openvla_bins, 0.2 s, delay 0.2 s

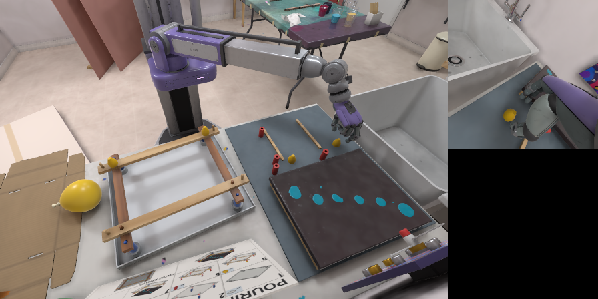R 435 -59 775, 2 65 76, 56 63 -55, 48, tips 15 16 122, 23 79 123, 6 79 123, -8 32 78, -18 32 70. Base. Camera 639, -3 -64 -76

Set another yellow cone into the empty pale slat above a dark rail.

128 134 135 128 128 128 110 128 132 128 128 123 127 128 123 128 128 128 128 128 128 128 128 128 128
